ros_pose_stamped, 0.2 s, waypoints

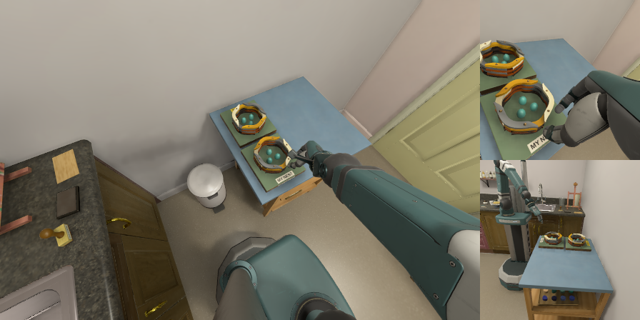R 254 383 206, -26 25 -93, 86 51 -10, 15, tips 15 26 125, 15 68 126, 7 44 74. Base. Head 62 63. Camera -31 229 740, 21 40 -89, 88 -47 0
pose: {position: {x: 0.2539, y: 0.3834, z: 0.2057}, orientation: {x: -0.494, y: -0.850, z: -0.046, w: 0.179}}
gripper: {position: 0.0146}
thumb: {thumb_x: 0.0151, thumb_y: 0.0264, thumb_z: 0.1246}
index: {index_x: 0.0149, index_y: 0.0679, index_z: 0.1258}
middle: {middle_x: 0.0067, middle_y: 0.0440, middle_z: 0.0739}
base: {forward: 0.0000, left: 0.0000, turn_left: 0.000}
head: {pan: 1.083, tilt: 1.100}

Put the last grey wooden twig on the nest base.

pose: {position: {x: 0.2599, y: 0.3732, z: 0.2165}, orientation: {x: -0.500, y: -0.848, z: -0.034, w: 0.174}}
gripper: {position: 0.0149}
thumb: {thumb_x: 0.0151, thumb_y: 0.0265, thumb_z: 0.1246}
index: {index_x: 0.0148, index_y: 0.0682, index_z: 0.1258}
middle: {middle_x: 0.0066, middle_y: 0.0441, middle_z: 0.0741}
